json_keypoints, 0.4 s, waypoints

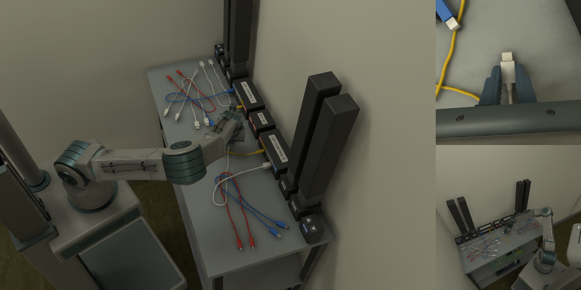R 591 -56 18, 26 32 -91, 76 -64 -1, 17. Base. Camera -1 -788 1168, 37 50 -78, 81 -59 0
{"arm": {"points": [559.7, -94.2, 127.3, 576.6, -44.2, 18.0, 604.7, -67.8, 17.6]}, "base": [0.0, 0.0, 0.000]}

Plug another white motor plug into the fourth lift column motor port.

{"arm": {"points": [548.4, -117.1, 162.2, 577.5, -76.1, 52.8, 590.9, -90.9, 52.6]}}
